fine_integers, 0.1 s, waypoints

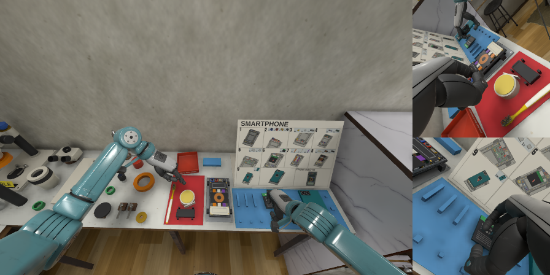R 375 -234 33, 0 8 -100, 100 1 0, 16, tips 17 25 106, 17 68 107, 6 44 74. L 450 154 111, 0 0 -100, 6 100 0, 0, tips 33 -78 95, 28 -106 124, 5 -40 64. Base. Camera 130 2 646, 72 2 -70, 3 -100 0
37471,-23393,3304,-21726,-21956,-862,1573,1653,2512,10579,1719,6811,10700,622,4360,7384,45037,15377,11111,871,31373,-16,0,3290,-7828,9459,2834,-10594,12412,517,-4041,6411,0,0,0

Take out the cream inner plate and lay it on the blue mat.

37275,-19580,3387,-21606,-21824,-1094,1915,1654,2312,10609,1639,7090,10780,621,4377,7350,44992,15417,11109,792,31442,-19,0,3237,-7931,9408,2878,-10964,12134,516,-4042,6400,43,3,1
